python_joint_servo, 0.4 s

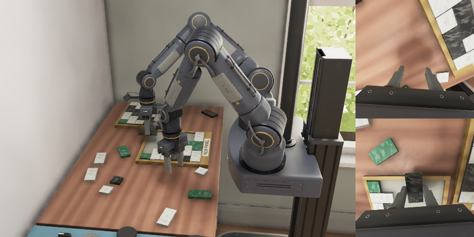R joints 2 49 14 89 -36 50 29, 522 -133 67, 0 7 -100, 6 -100 -7, 39. L joints -15 38 -3 119 -31 34 4, 372 127 61, -5 -1 -100, -59 -80 3, 51. Torso joints 528. Base. Camera 189 1340 864, 12 -89 -44, -99 -13 -2
right.servo_j([0.043, 0.860, 0.240, 1.559, -0.625, 0.873, 0.500])
right.gripper.move(0.039)
left.servo_j([-0.253, 0.658, -0.044, 2.084, -0.549, 0.596, 0.075])
left.gripper.move(0.051)
torso.move(0.528)
base.move(0.000, 0.000, 0.000)

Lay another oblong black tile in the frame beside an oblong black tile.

right.servo_j([-0.049, 0.808, 0.210, 1.776, -0.626, 0.719, 0.695])
right.gripper.move(0.029)
left.servo_j([-0.340, 0.525, -0.366, 2.409, -0.592, 0.308, 0.499])
